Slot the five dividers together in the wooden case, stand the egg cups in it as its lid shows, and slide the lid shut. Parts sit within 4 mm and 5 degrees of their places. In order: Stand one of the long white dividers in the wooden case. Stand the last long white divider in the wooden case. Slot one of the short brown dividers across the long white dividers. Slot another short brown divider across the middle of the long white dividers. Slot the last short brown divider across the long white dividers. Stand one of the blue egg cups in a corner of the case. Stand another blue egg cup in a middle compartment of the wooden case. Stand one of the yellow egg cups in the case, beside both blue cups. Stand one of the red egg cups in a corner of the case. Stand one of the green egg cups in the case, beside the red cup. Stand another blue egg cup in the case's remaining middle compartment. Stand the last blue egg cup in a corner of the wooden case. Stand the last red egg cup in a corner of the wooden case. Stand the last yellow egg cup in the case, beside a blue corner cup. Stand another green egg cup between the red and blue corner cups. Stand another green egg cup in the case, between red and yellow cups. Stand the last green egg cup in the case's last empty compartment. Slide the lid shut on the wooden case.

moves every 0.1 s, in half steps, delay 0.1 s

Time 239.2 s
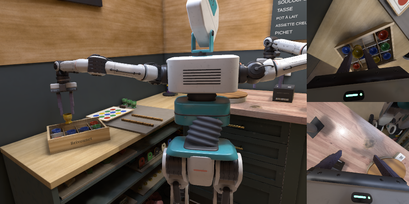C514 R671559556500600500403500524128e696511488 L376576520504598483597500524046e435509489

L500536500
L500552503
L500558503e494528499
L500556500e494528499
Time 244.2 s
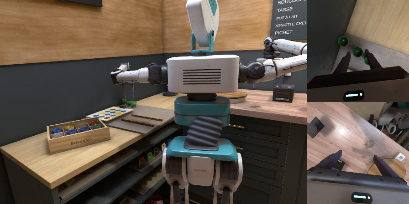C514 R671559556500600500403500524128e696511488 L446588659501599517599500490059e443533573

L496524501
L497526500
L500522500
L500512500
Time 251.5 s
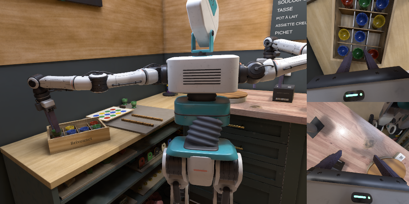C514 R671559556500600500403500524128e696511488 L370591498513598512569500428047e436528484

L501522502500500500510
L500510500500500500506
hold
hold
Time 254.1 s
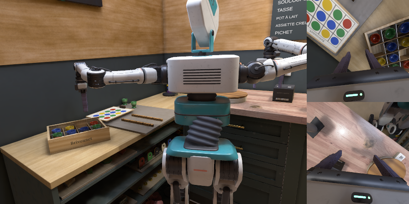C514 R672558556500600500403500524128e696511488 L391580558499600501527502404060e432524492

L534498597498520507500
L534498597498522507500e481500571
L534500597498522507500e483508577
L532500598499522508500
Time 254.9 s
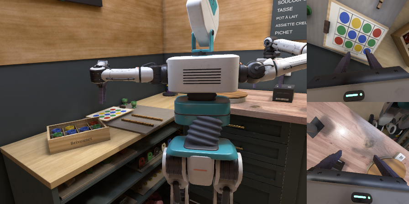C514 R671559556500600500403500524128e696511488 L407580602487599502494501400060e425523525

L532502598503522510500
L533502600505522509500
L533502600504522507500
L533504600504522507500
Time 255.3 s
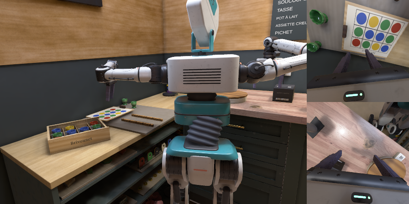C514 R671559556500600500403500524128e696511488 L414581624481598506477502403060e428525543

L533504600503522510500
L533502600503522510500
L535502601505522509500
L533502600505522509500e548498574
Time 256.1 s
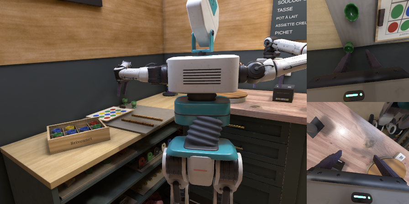C514 R672559556500600500403500524128e696511488 L429583666473594518444500417060e447528578

L516520544
L510526528501500502500
L503518513
L501506504
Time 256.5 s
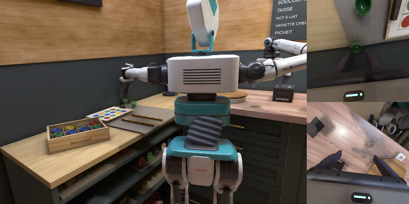C514 R671559556500600500403500524128e696511488 L432588675472594519442500419060e458528587

hold
L500500500
hold
hold
L500512500
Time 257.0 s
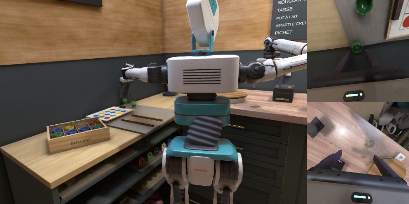C514 R671559556500600500403500524128e696511488 L432588675472594520442500419060e458529587

L500522500
L498526501
L499524498
hold
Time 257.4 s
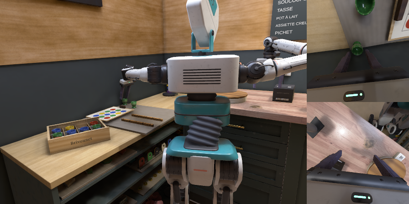C514 R671559556500600500403500524128e696511488 L432592675472594520442500419060e458530587

L500502500
hold
L501500502500500500460
L500500500500500500460
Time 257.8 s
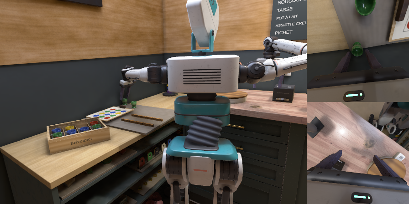C514 R671559556500600500403500524128e696511488 L432593675472594520442500419060e458531587

L500500500500500500460
hold
L500500500500500500460
L500500500500500500490
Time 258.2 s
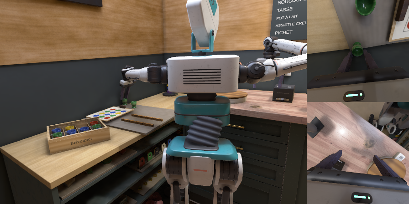C514 R671559556500600500403500524128e696511488 L432593675472594520442500419046e458531587

L500500500500500500490
L500500500500500500490
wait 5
L503482497
L506458495
L508428491
L509410482500502500500
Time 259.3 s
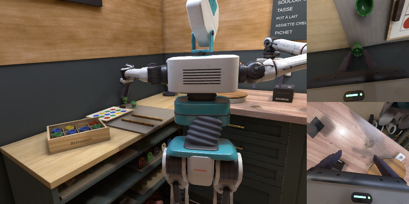C514 R671559556500600500403500524128e696511488 L433587674472594520442500419046e457529586

L507422458500510500500
L499446433500518500500
L491472414499524498500
L489490400499530498500
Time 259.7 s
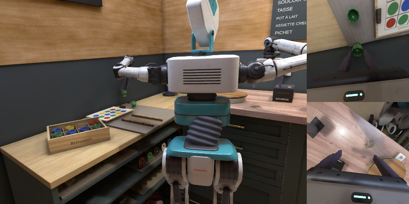C514 R671559556500600500403500524128e696511488 L433572663474594523434500425046e446525577

L488500395499532498500
L491502401499530498500
L493502423497524500500
L495502447497516500500
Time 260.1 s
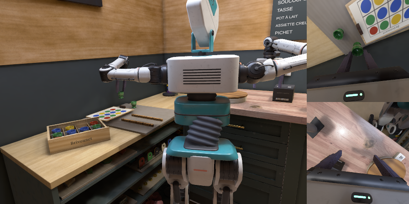C514 R671559556500600500403500524128e696511488 L431571642479594529419500442046e431525553

L498502473497508497500
L499500493499502498500
L500500500
hold
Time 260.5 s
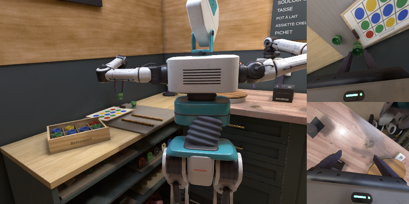C514 R671559556500600500403500524128e696511488 L430571637482594529416500446046e428525546

B500500501
B500500508
B500500521
R498500501 L499500498 B500500535
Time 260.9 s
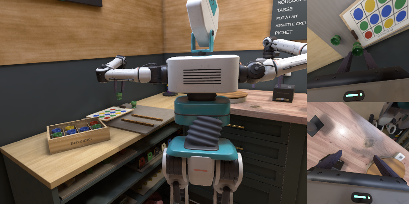C514 R670559558500600500402500522128e696511489 L428571634481594528417500445046e428525544

L496500498 B500500548
R498500501 B500500558
L499500498 B500500565
B500500569
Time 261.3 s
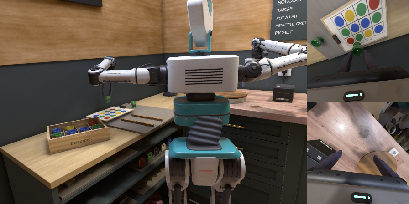C514 R659559575500600500400500506128e695511509 L408571612477594525427500432046e422525525

R500500500 L499500498 B500500570
B500500567
B500500561
B500500552
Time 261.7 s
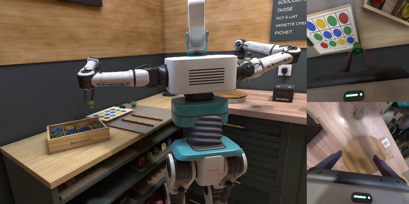C514 R640559595500600500401500485128e690510538 L387571577472594520443500418046e420525495

L501498502 B500500541
L503498503 B500500528
R502500499 B500500513
R503500497 L503498503
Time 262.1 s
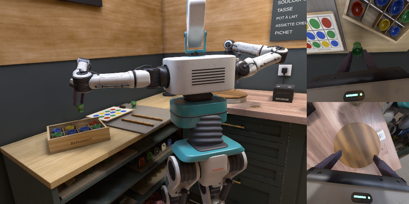C514 R628559604500600500403500474128e683510555 L379571557470594517452500412046e421525477

R503500500
hold
hold
L505498488500504500500
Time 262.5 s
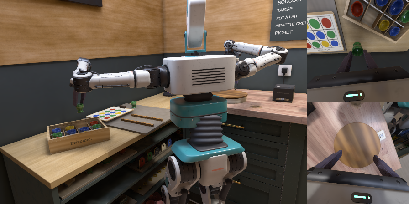C514 R629559604500600500403500474128e683511555 L379571558470594516452500412046e421525477

L511496470500510500500
L520496449500516500500
L528496433500520500500
L530498423500524500500
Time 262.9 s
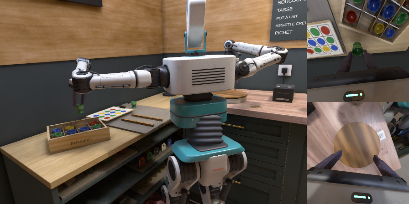C514 R629559604500600500403500474128e683511555 L382571550471594519444500417046e423524469

L531500422499524498500
L528506430499524498500e542504426
L522512442499520498500e536510444
L516522463499512498500e528502461
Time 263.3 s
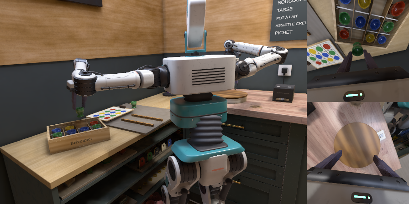C514 R629559604500600500403500474128e683511555 L389571533475594524430500429046e432524451

L507526481e515502480
L502516493e505504493
L502506499e502498499
L500502500
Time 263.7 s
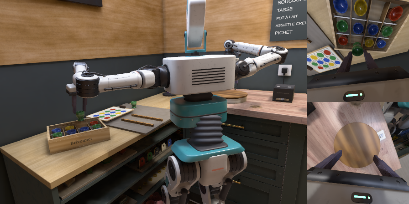C514 R629559604500600500403500474128e683511555 L390575530476594525428500431046e436525445

hold
hold
hold
L500516500
L500536500
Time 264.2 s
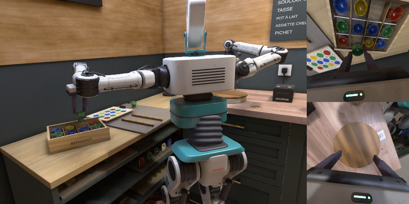C514 R629559604500600500403500474128e683511555 L390576530476594525428500431046e436524445

L500552500
L500558500
L500556500
L500548500e498506501
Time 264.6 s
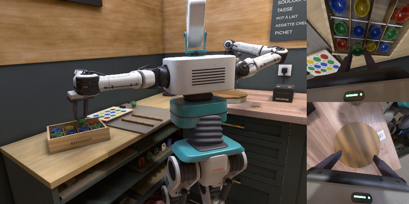C514 R629559604500600500403500474128e683511555 L390586530476594524428500431046e437524444

L500536500
L500522500500500500510
L502510499500500500505
hold
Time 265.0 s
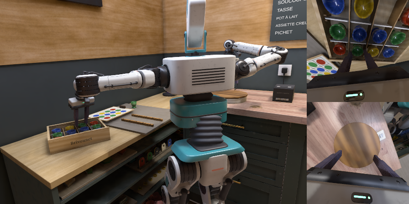C514 R629559604500600500403500474128e683511555 L390595530476594525428500431046e436524445

hold
hold
hold
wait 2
L500480500
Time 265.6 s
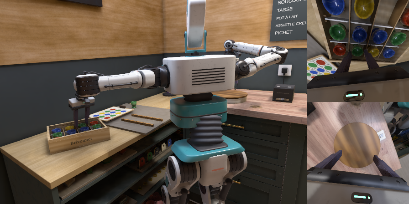C514 R629559604500600500403500474128e683511555 L390595530476594525428500431051e436524445

L501458504500500500509
L513446525500498500500
L525448549500492497500
L527466551498480494500
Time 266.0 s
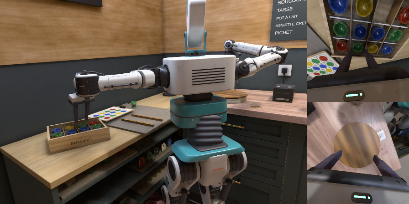C514 R629559603500600500403500474128e683511555 L391587532476594525428500430051e436524446

L526484544496470493500
L527492545498466491500
L529494551498464491500
L534496560498464491500
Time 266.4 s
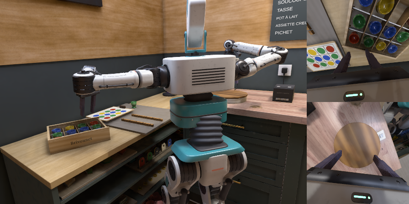C514 R629559604500600500403500474128e683511555 L398582543477596518444502417060e428524457

L538496567497464490500
L539496569497464490500
L540498571498464491500
L540498571498466491500
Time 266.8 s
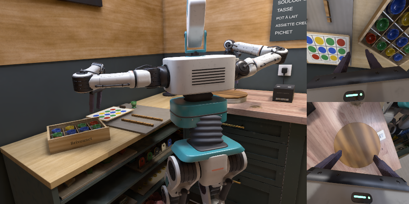C514 R629559604500600500403500474128e683511555 L406581557480598510469503405060e421525476

L540498571498466491500
L540498571498464491500e496500589
L540498571500464490500e503498588
L540498571500464490500e507498587
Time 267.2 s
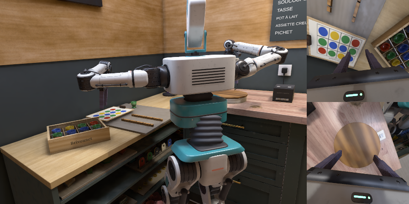C514 R629559604500600500403500474128e683511555 L415581573485599502496502400060e419527497

L542500569498464491500
L542500572501466492500
L540500573506466492500
L540500573508466494500
